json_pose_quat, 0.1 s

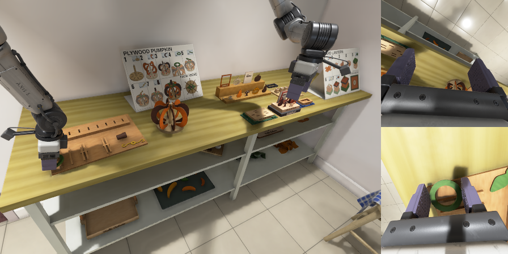R -33 -540 41, -10 -26 -96, -97 26 3, 55. L 413 165 280, 5 -4 -100, 12 -99 4, 94. Base. Camera 612 -541 555, -57 58 -59, 67 74 7
{"right": {"position": [-0.033, -0.540, 0.041], "rotation": [0.120, 0.605, -0.784, 0.073], "gripper": 0.055}, "left": {"position": [0.413, 0.165, 0.280], "rotation": [0.020, 0.998, 0.059, 0.023], "gripper": 0.094}, "base": [0.000, 0.000, 0.000]}

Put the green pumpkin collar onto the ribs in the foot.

{"right": {"position": [-0.030, -0.510, 0.070], "rotation": [0.136, 0.564, -0.810, 0.087], "gripper": 0.050}, "left": {"position": [0.413, 0.164, 0.280]}}
